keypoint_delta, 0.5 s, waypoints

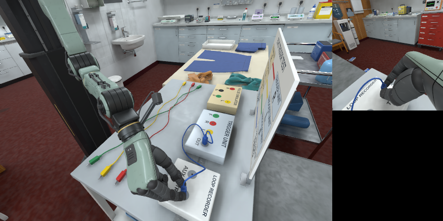R 3 361 176, 65 76 -10, -14 0 -99, 0, tips 21 45 149, 22 71 151, 8 54 76, -14 52 67. Base. Camera 433, -5 59 80, 100 8 0

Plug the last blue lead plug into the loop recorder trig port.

R501516501500500505498500496t503527489i505471487m500500500r500499501
